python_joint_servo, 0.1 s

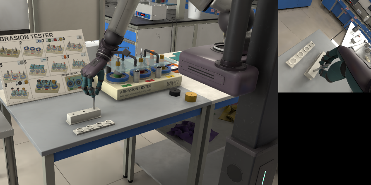R joints -47 60 -22 96 -92 -51 42, 416 335 104, 0 0 -100, -18 98 0, 9, tips 15 35 124, 25 60 126, 6 59 124, -10 41 57, -22 41 52. Torso joints 868. Base. Camera -577 876 584, 73 -56 -39, -59 -81 6
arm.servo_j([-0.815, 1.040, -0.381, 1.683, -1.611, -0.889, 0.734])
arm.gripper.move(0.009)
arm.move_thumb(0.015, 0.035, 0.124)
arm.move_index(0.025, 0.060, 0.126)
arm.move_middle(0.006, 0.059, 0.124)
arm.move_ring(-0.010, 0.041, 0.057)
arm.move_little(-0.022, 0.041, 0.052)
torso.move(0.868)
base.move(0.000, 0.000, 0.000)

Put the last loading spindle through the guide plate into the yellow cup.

arm.servo_j([-0.844, 0.895, -0.450, 1.762, -1.666, -0.909, 0.845])
arm.gripper.move(0.000)
arm.move_thumb(0.016, 0.048, 0.120)
arm.move_index(0.023, 0.052, 0.123)
arm.move_middle(0.005, 0.053, 0.122)
arm.move_little(-0.022, 0.042, 0.051)
